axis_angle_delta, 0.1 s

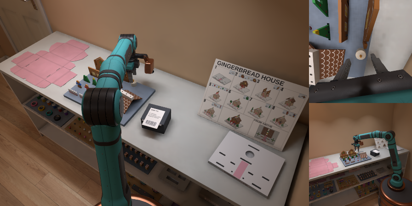R 760 150 80, 0 0 -100, 100 5 0, 60. Camera -227 -277 959, 66 21 -72, 25 -97 -5

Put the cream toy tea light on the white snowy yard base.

position: 0.1 0.0 -2.6; rotation: 0.00 -0.56 0.83 0.5
